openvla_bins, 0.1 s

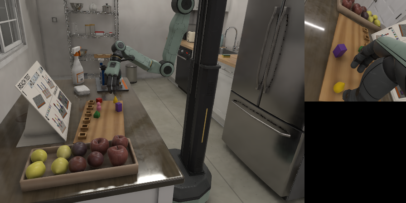R -223 -73 1314, -5 94 33, -18 32 -93, 54, tips 20 20 149, 30 92 150, 8 93 150, -13 48 79. Base. Camera 1462, 4 -92 -39

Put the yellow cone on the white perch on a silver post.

128 130 128 128 128 128 120 128 128 128 128 128 128 128 128 128 128 128 128 128 128 128
